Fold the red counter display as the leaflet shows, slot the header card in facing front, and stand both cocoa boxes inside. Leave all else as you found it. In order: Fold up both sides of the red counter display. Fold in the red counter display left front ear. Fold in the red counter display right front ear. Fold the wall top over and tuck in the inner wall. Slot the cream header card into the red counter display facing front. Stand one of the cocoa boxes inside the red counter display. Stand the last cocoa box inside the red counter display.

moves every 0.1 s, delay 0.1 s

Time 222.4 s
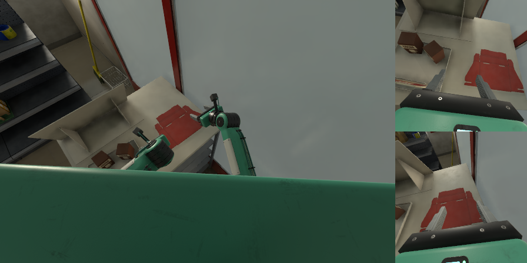C557 R503668370450557565580503560075e549652244 L449669330463577552580497560075e396645248 E505557

E535433
hold
hold
hold
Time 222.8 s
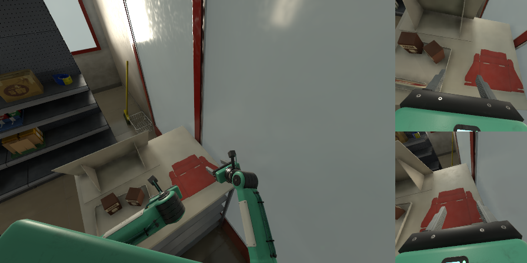C544 R519672365457557570587503550075e550656235 L461672332469577556586497551075e398648256 E512544

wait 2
L500499499
hold
R503509502 L503509502
R508529509 L509529507
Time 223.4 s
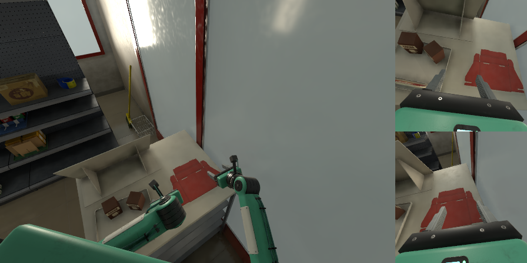C544 R520673365458557570587503550075e550656235 L461674332469577556586497550075e399649257 E512544

R513546514500499500500 L514545512500499500500
R516552516e521499517 L516551515
R514543513500499500500 L514542512
R508522506 L508522505
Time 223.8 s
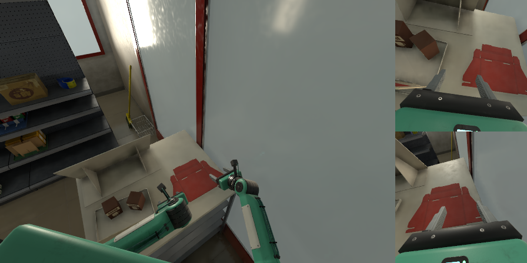C544 R524691371457557570586503551075e557655241 L466691337469577556586498551075e405651258 E512544

R502504500
hold
L499499498
hold
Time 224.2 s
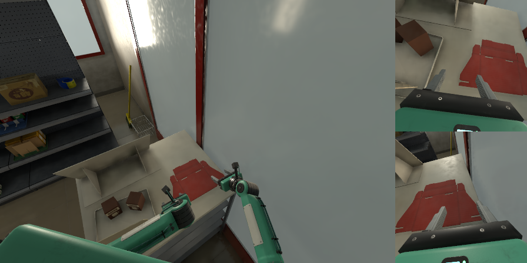C544 R525694372457557570586503551075e557655241 L467694338469577556586497551075e406651258 E512544

hold
R500500500
R499499500 L500499500
hold
